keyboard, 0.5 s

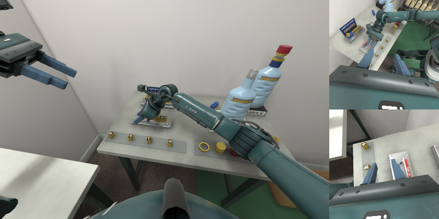R -125 400 405, -67 74 10, 14 0 99, 40. L -256 139 289, 74 65 16, 22 0 -98, 57. Base. Camera 1239, 0 65 76, 100 0 0

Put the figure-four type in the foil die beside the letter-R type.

R> a101 f8 s46 q2
